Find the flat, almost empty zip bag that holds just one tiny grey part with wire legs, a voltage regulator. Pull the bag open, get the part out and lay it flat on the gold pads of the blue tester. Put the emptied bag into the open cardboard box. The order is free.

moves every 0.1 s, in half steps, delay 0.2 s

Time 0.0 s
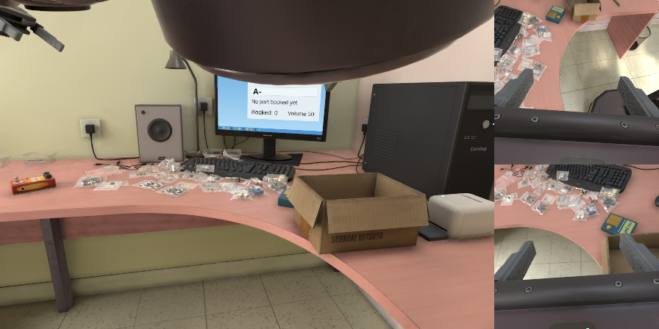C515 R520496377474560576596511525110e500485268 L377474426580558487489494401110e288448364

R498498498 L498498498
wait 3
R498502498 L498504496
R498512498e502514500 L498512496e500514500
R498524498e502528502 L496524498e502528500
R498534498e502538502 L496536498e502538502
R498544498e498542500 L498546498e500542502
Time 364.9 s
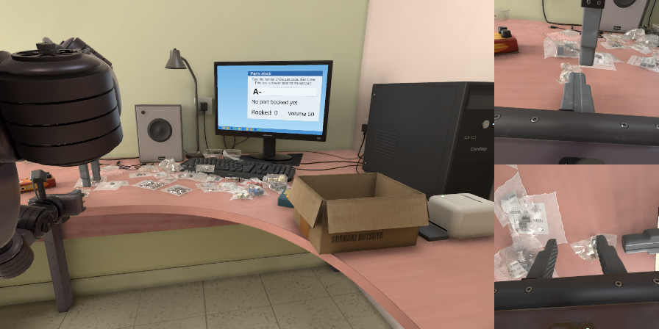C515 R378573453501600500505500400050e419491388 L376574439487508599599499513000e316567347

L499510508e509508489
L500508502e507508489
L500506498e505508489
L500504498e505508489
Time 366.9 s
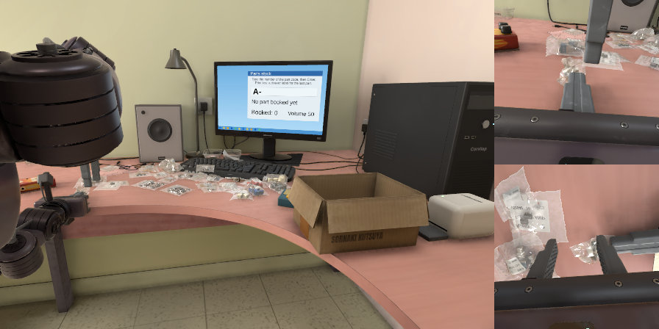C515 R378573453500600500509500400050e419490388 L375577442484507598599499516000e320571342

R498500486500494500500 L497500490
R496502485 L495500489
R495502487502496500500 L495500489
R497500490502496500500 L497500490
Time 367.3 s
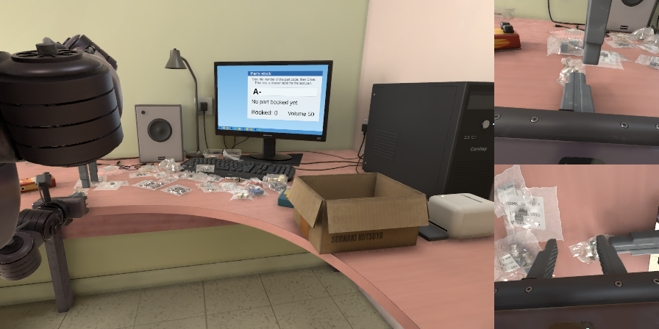C515 R377573451500600500513500401050e420489389 L375577440484507599599499516000e319571341

R497500488500496500500 L497500488
R497502488500496500500 L497500490e502506486
R499500492500496500500 L499500494
L500500496
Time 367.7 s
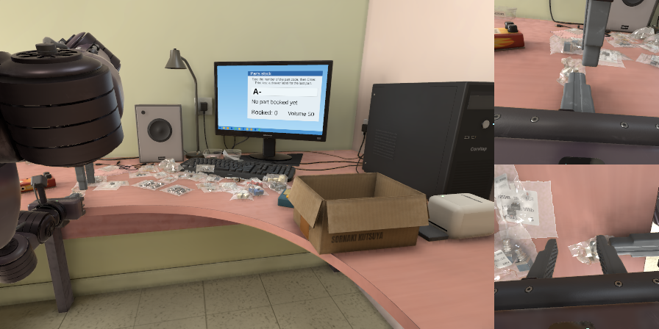C515 R376574449500600501516501401050e422488389 L374577438484507598599499516000e318572339

hold
hold
hold
hold
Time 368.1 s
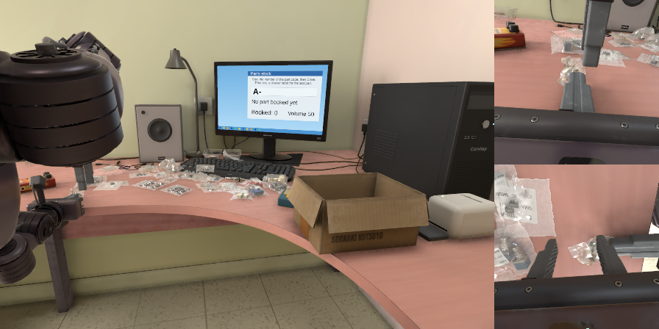C515 R376574449500600500516500401050e422488389 L374577438484507599599499516000e318572339

hold
hold
hold
hold
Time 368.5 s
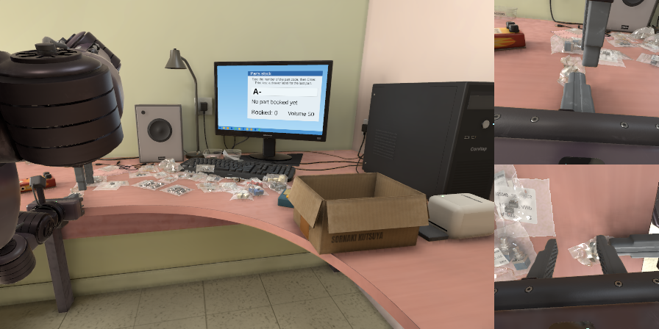C515 R376574449500600500516500401050e422488389 L374577438484507599599499516000e318572339

hold
hold
hold
hold
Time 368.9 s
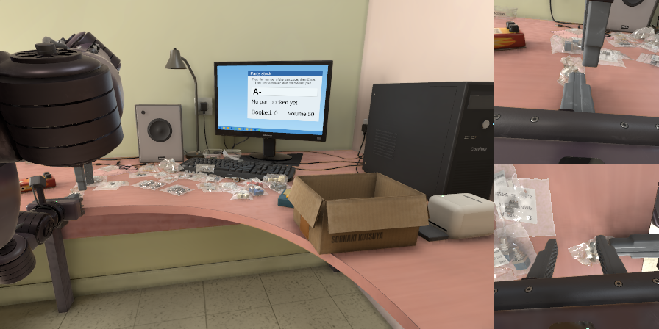C515 R376574449500600500516500401050e422488389 L374577438484507599599499516000e318572339

hold
hold
hold
hold
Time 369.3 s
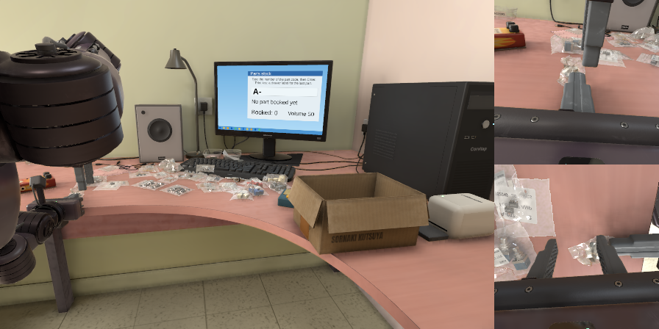C515 R376574449500600500516500401050e422488389 L374577438484507599599499516000e318572339

hold
hold
hold
hold
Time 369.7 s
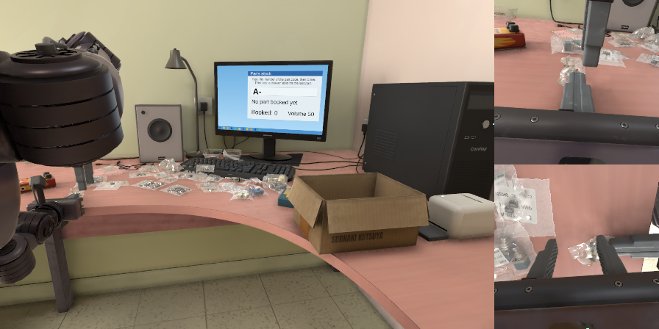C515 R376574449500600500516500401050e422488389 L374577438484507599599499516000e318572339

hold
hold
hold
hold
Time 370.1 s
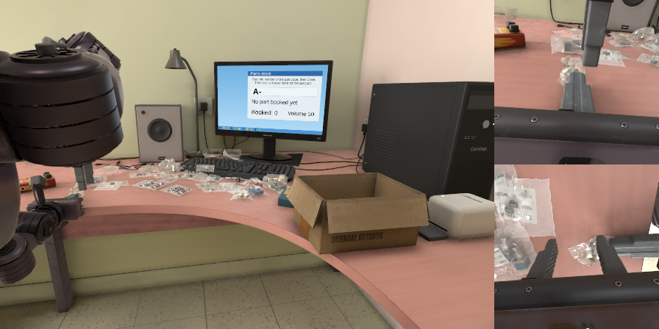C515 R376574449500600500516500401050e422488389 L374577438484507599599499516000e318572339

hold
hold
hold
hold
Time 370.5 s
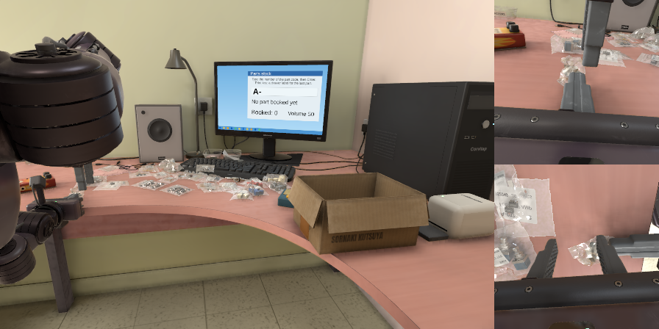C515 R376574449500600500516500401050e422488389 L374577438484507599599499516000e318572339

hold
hold
hold
R494502495500492500503
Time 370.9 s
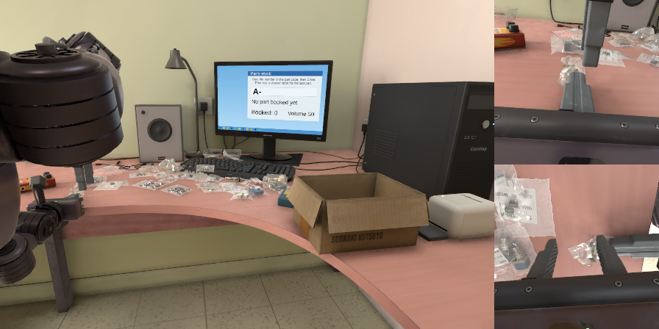C515 R376574449500600500516500401050e422488389 L374577438484507599599499516000e318572339

R489508493500486500500
R487510492500482500500
R491508495500484500500
R494508495500490500500
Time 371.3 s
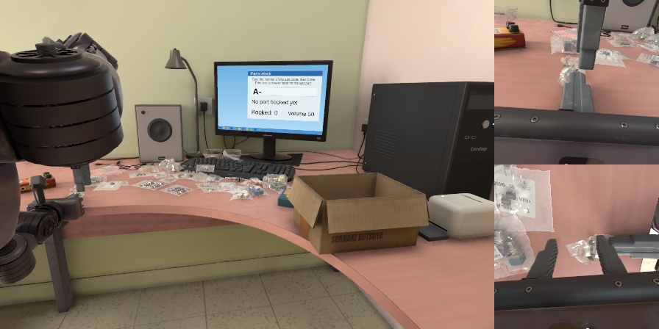C515 R373576448500600500527500404053e420489388 L374577438484507599599499516000e318572339

R498508496
R500506496
R502506496
R502508496
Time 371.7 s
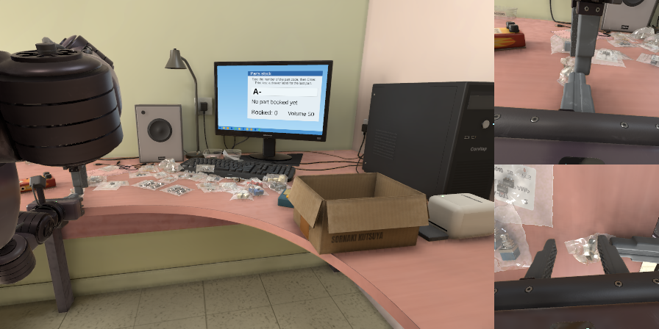C515 R372577448500600500530500405053e419490388 L374577438484507599599499516000e318572339

R502508498
hold
hold
hold
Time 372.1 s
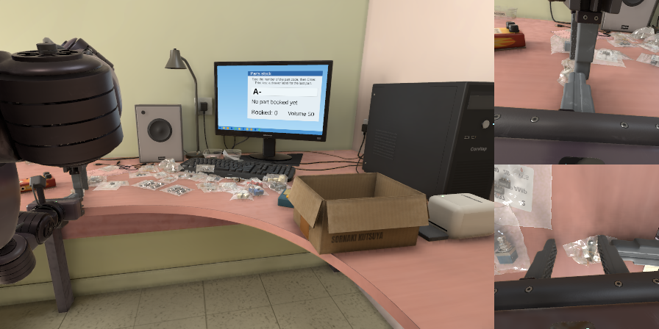C515 R373579448500600500530500405053e418491388 L374577438484507599599499516000e318572339

hold
hold
hold
R500498500
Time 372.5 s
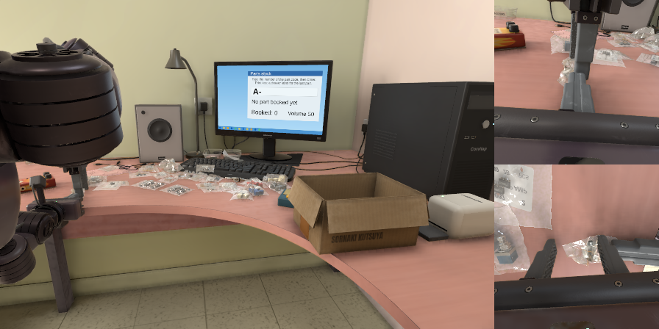C515 R372579448500600500530500405053e419491388 L374577438484507599599499516000e318572339

R500498502
R500500502
R500500500
R500498500
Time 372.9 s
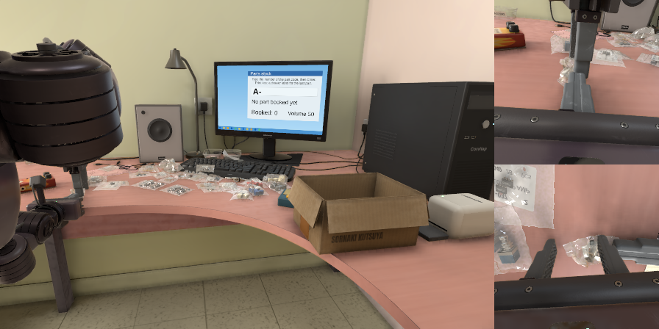C515 R372579449500600500530500405053e417492388 L374577438484507599599499516000e318572339

R500498502
Re494500497
R502500498
hold
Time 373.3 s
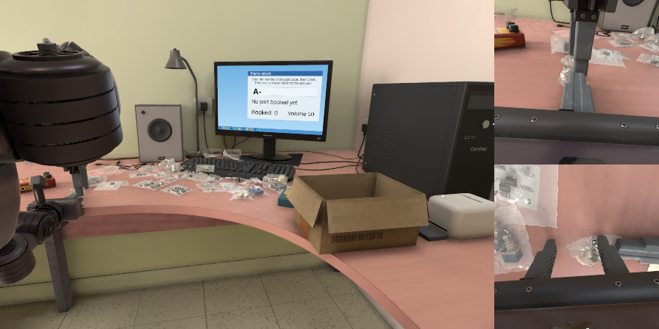C515 R372579450500600500530500405053e416492387 L374577438484507599599499516000e318572339

hold
hold
hold
hold
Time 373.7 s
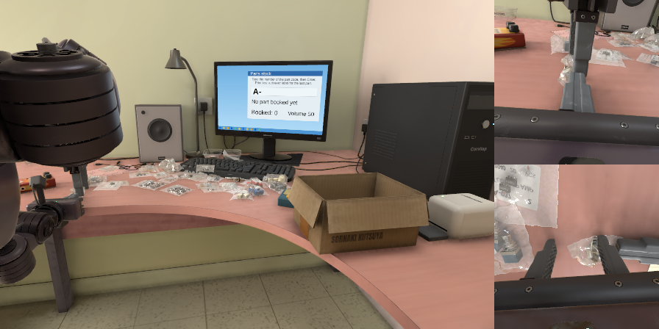C515 R372579450500600500530500405053e416492387 L374577438484507599599499516000e318572339

hold
R502498498
hold
hold
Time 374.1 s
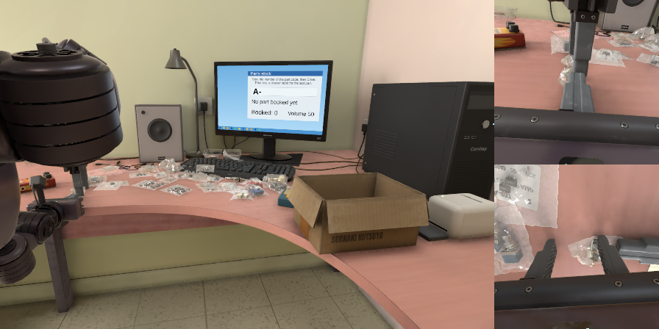C515 R372579450500600500530500405053e416492387 L374577438484507599599499516000e318572339

hold
hold
hold
hold
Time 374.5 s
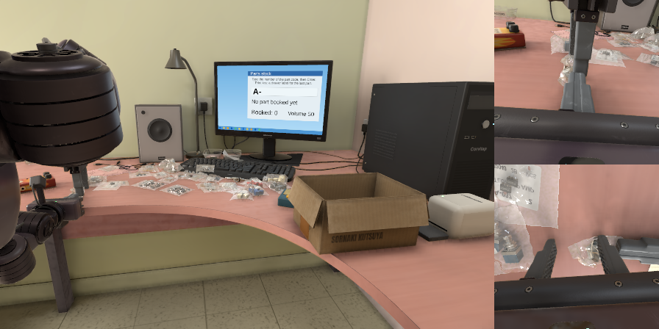C515 R372579450500600500530500405053e416492387 L374577438484507599599499516000e318572339

hold
hold
hold
hold
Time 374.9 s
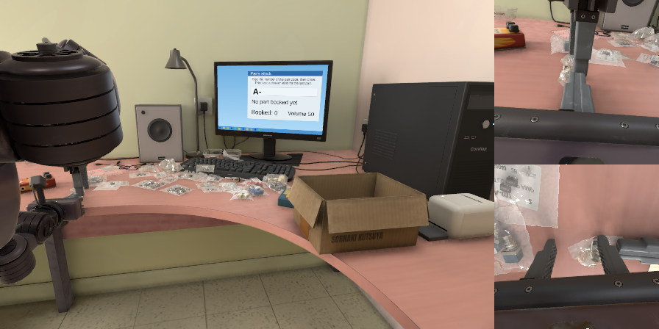C515 R372579450500600500530500405053e416492387 L374577438484507599599499516000e318572339

hold
hold
hold
hold
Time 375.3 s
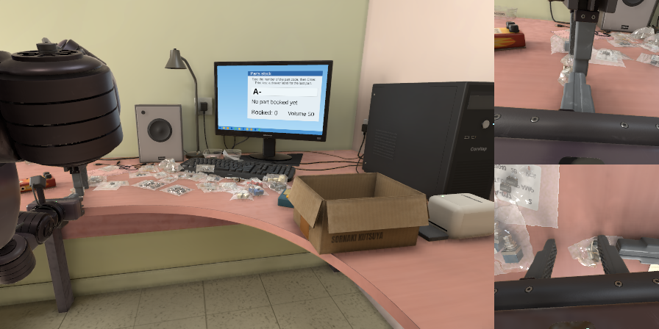C515 R372579450500600500530500405053e416492387 L374577438484507599599499516000e318572339

hold
hold
hold
hold
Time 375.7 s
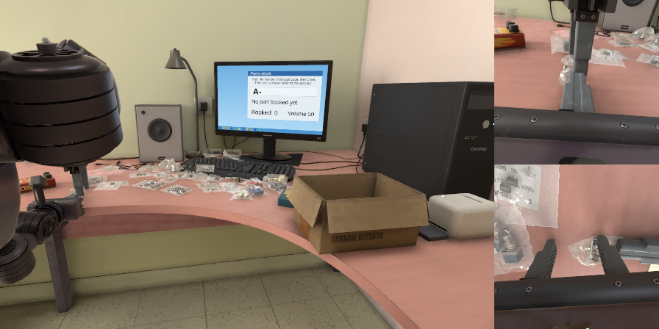C515 R372579450500600500530500405053e416492387 L374577438484507599599499516000e318572339

hold
hold
hold
hold
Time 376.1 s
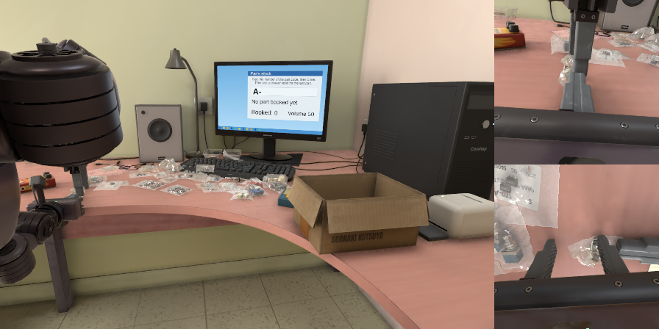C515 R372579450500600500530500405053e416492387 L374577438484507599599499516000e318572339

hold
hold
hold
hold
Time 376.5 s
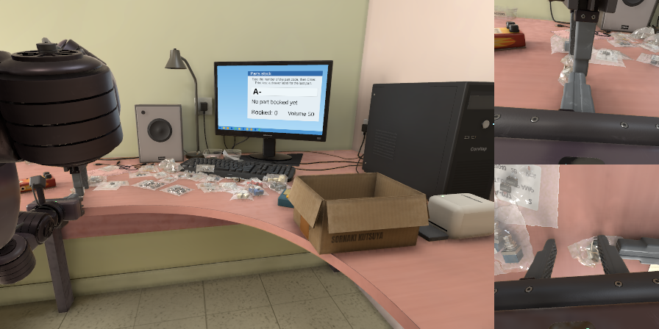C515 R372579450500600500530500405053e416492387 L374577438484507599599499516000e318572339

hold
Re500490498
hold
R502498500500498500500
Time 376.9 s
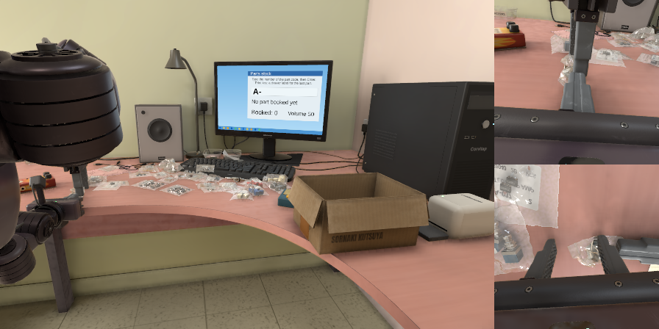C515 R372579450501600500530500405053e416491387 L374577438484507599599499516000e318572339

R498500502500496500500
R498500500502494500500
R500500500
R500500500500496500500
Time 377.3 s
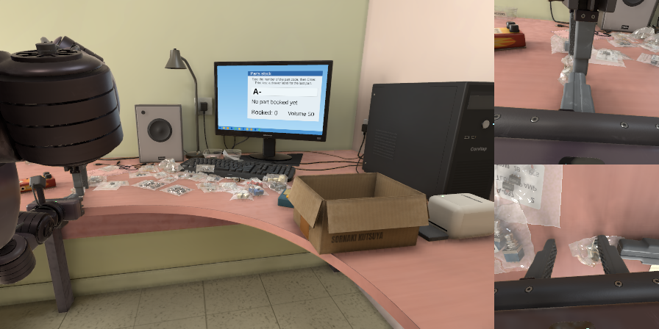C515 R371579450500600500533500406053e416490387 L374577438484507599599499516000e318572339

R500500500
R500500498500498502500
hold
hold
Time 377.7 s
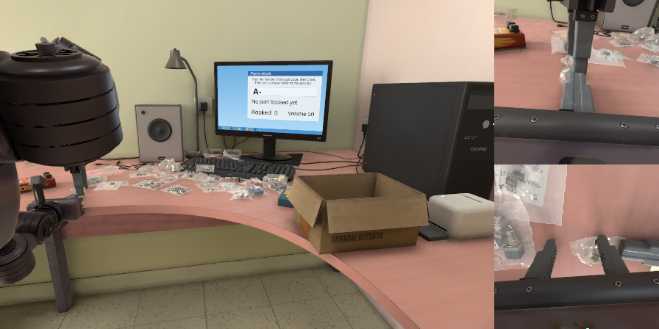C515 R371579451500600500535500406053e415491386 L374577438484507599599499516000e318572339

hold
hold
hold
hold
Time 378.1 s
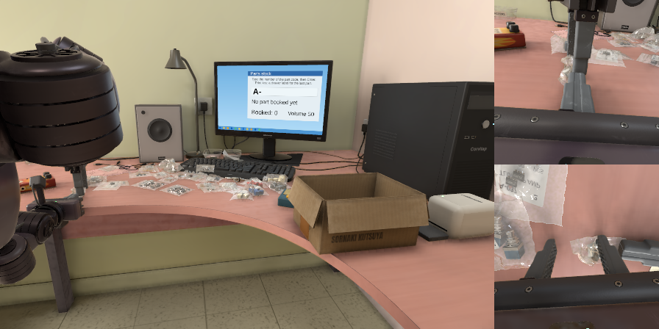C515 R371579451500600500535500406053e415491387 L374577438484507599599499516000e318572339

hold
hold
hold
hold
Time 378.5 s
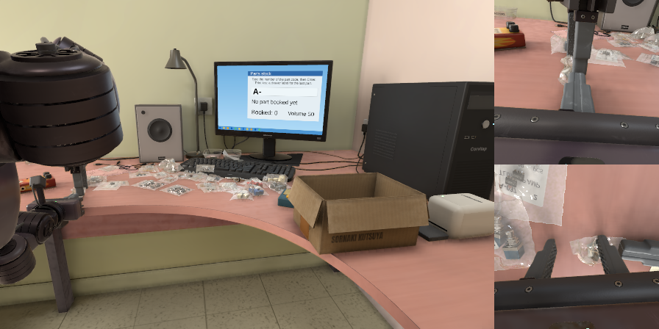C515 R371579451500600500535500406053e415491387 L374577438484507599599499516000e318572339

hold
hold
hold
hold
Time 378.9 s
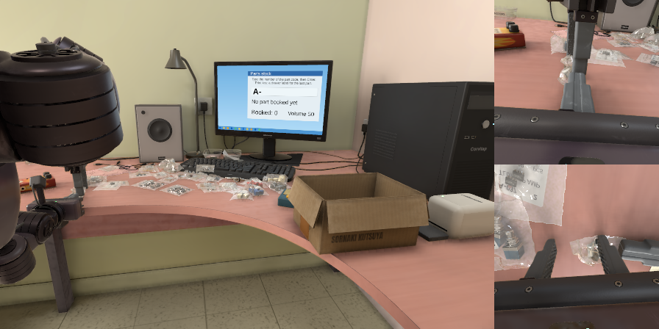C515 R371579451500600500535500406053e415491387 L374577438484507599599499516000e318572339

hold
hold
hold
hold
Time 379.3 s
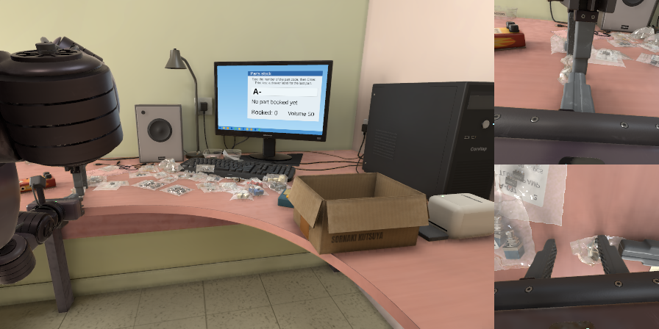C515 R371579451500600500535500406053e415491387 L374577438484507599599499516000e318572339

hold
hold
hold
hold
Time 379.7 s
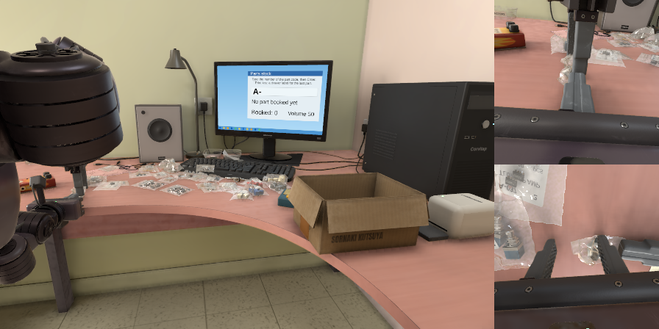C515 R371579451500600500535500406053e415491387 L374577438484507599599499516000e318572339

hold
hold
hold
hold
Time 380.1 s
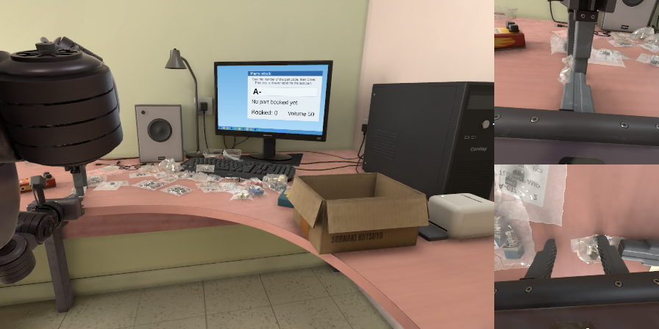C515 R371579451500600500535500406053e415491387 L374577438484507599599499516000e318572339

hold
hold
hold
hold
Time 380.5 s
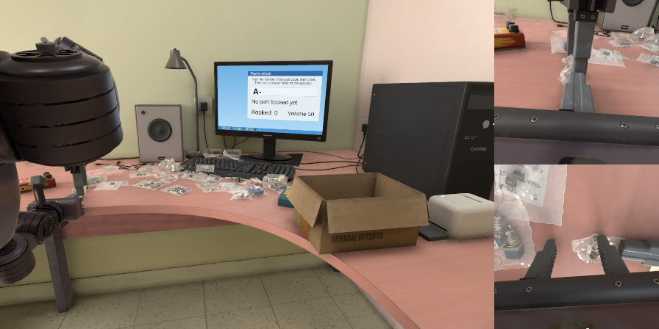C515 R371579451500600500535500406053e415491387 L374577438484507599599499516000e318572339

hold
hold
R502494498
R502492496
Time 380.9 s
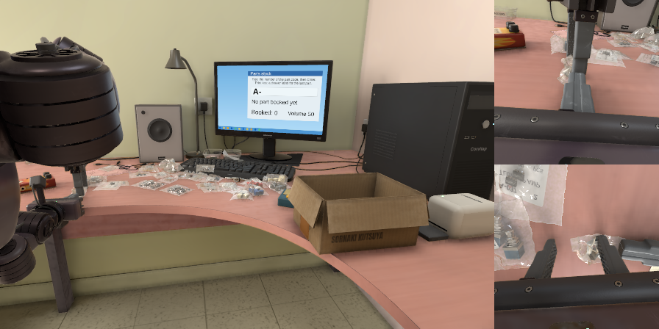C515 R371579451500600500535500406053e415491387 L374577438484507599599499516000e318572339

R505494492
R505498489
R505500491
R503502494
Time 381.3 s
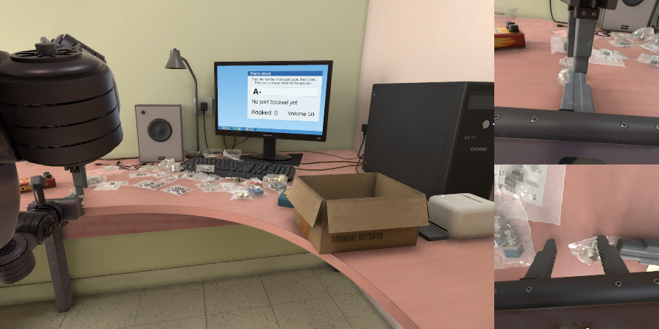C515 R371578449500600500535500406053e417489387 L374577438484507599599499516000e318572339

R502504498e494518501
R502506498
hold
hold
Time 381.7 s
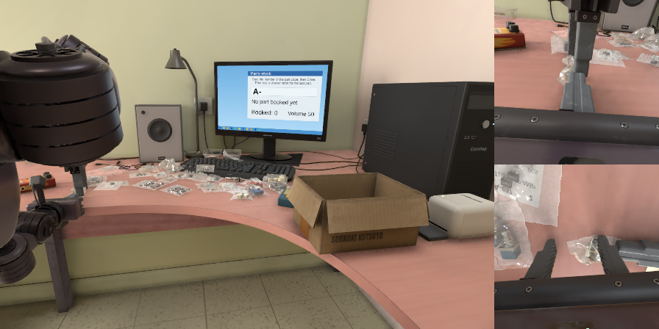C515 R372579450500600500535500406053e417490387 L374577438484507599599499516000e318572339

R502500496
hold
hold
L500494498504500500500
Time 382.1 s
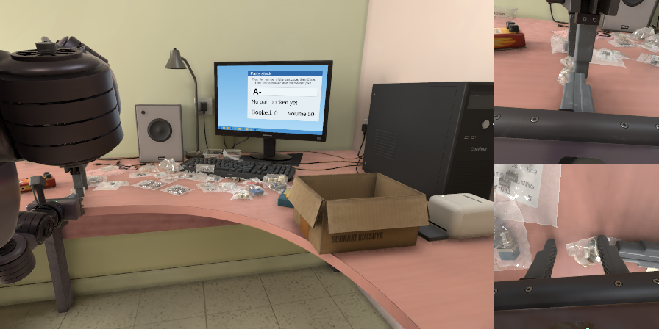C515 R372579449500600500535500406053e417490387 L374577438484507599599499516000e318572339

L500488498508500501500e509506493
L502488504e513508489
L503494508e513506493
L501500508
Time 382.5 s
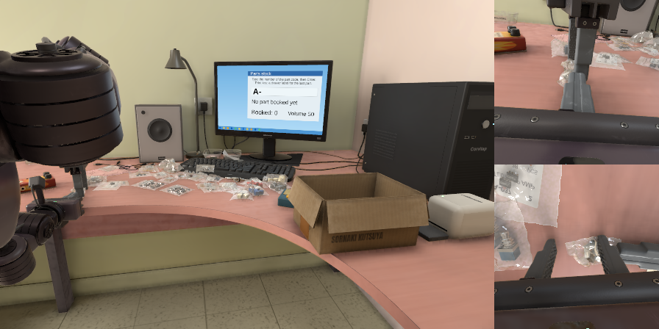C515 R372579449500600500535500406053e417490387 L374575438484504599599499516000e319573337

L502506502
L500508500
L502506498
L502502498
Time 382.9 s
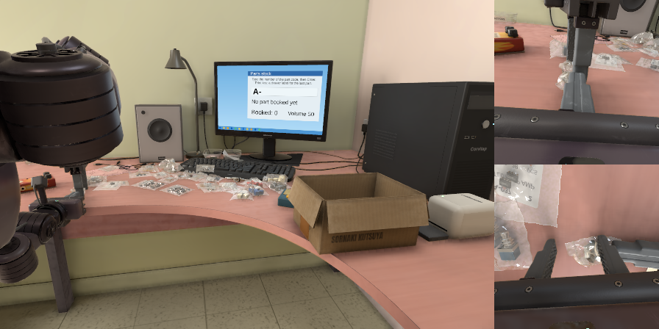C515 R372579449500600500535500406053e417490387 L374576440484504599599499516000e320573336

L500502498
hold
hold
hold
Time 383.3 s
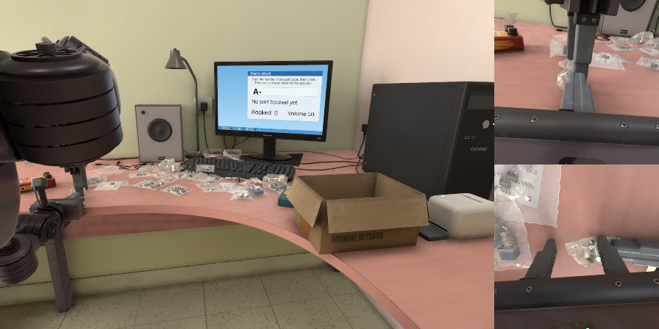C515 R372579449500600500535500406053e417490387 L374577439484503599599499516000e320573336

hold
Re494498497
Re496492496
hold
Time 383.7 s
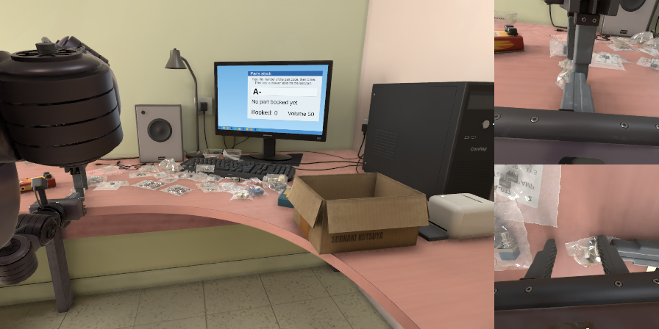C515 R372579449500600500535500406053e417490387 L374577439484503599599499516000e320573336

R502498500
hold
R500500500
R500498502
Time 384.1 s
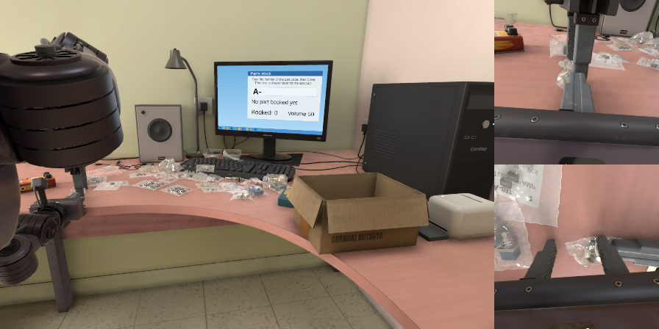C515 R372579450500600500535500406053e417489387 L374577439484503599599499516000e320574336

R500498502
R500498502
R500500502
hold
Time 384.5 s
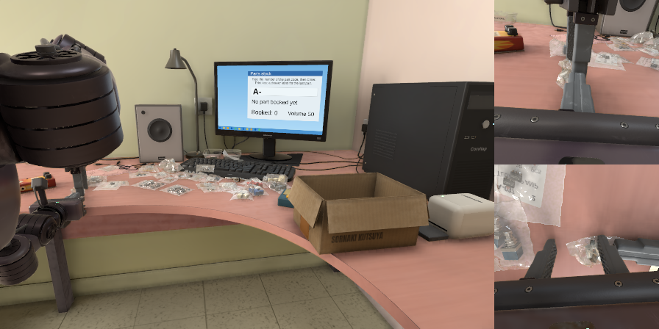C515 R371579451500600500535500406053e416490387 L374577439484503599599499516000e320574336

hold
hold
R502498498
hold
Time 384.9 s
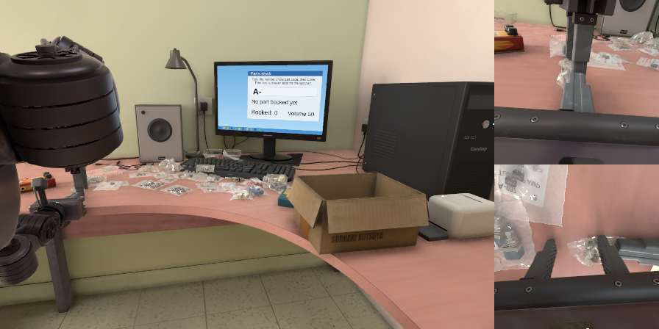C515 R371579451500600500535500406053e415491386 L374577439484503599599499516000e320574336

R502498500
hold
R500498498
hold
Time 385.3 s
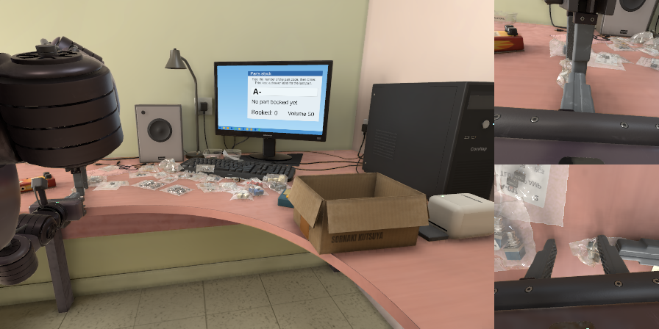C515 R371579451500600500535500406053e415491386 L374577439484503599599499516000e320574336

hold
hold
hold
hold
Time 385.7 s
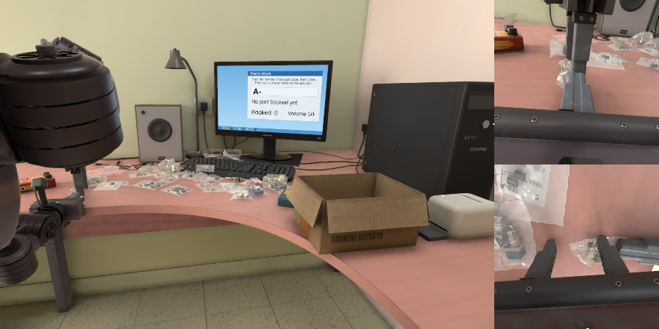C515 R371579451500600500535500406053e415491386 L374577439484503599599499516000e320574336

hold
hold
hold
hold
